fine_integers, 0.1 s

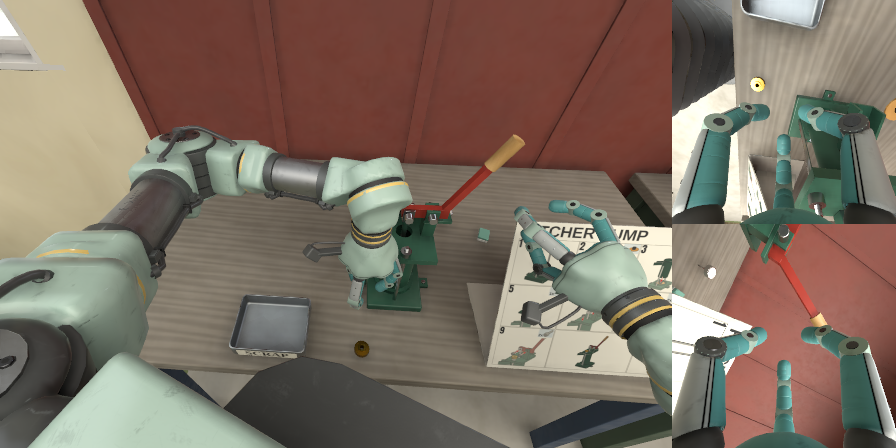R 521 -89 315, 77 62 -12, 10 8 99, 46, tips 0 -31 147, 27 15 147, -27 15 147. L 402 126 150, 0 0 -100, 47 88 0, 39, tips 0 27 146, 24 -13 146, -24 -14 147. Base. Head 26 48. Camera 97 34 673, 60 29 -75, 44 -90 0
52124,-8867,31497,8675,18056,15963,4579,0,-3090,14650,2686,1542,14662,-2666,1544,14658,40204,12636,15023,-7579,-30486,-14,3926,0,2743,14644,2383,-1350,14649,-2423,-1421,14682,0,0,0,4536,8371

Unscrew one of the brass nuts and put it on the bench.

52123,-8905,31508,8668,18053,15965,4574,0,-3057,14665,2661,1587,14672,-2649,1584,14673,37205,11096,9157,-7579,-30488,-12,3956,0,2752,14643,2415,-1359,14659,-2429,-1435,14677,7,11,1,4539,8370
